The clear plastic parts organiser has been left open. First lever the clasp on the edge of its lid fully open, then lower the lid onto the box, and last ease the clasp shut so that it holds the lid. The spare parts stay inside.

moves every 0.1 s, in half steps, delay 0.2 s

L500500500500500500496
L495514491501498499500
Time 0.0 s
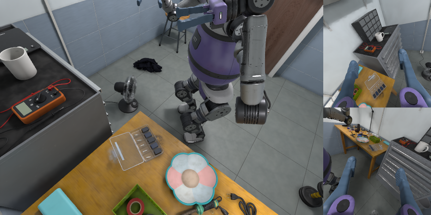C553 R493599493499529404400501502100e535644579 L517559379404529499503515599100e586608336

L487536477503492495490
L478562461505488493500
L472580450506484492493
L468594443506482489500
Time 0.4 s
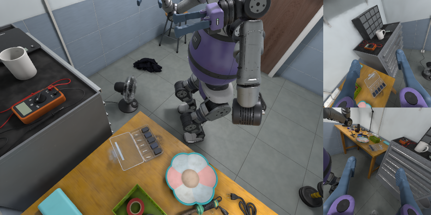C553 R493599494499529404400501502100e535644579 L515567374406532495499512599090e585617339

L466600439508480488493
L465600437508478488500
L465602437508478488493
L465604437508480488500
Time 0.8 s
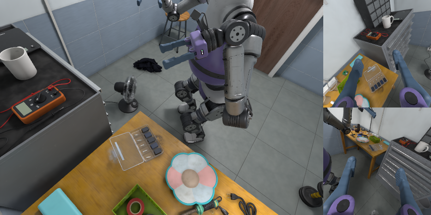C553 R493599493499529404400501502100e535644579 L508586363409540485487508599076e588632347

L464602436508480488493
L464602436508478488500
L465602437508478488493
L465602437508480488500
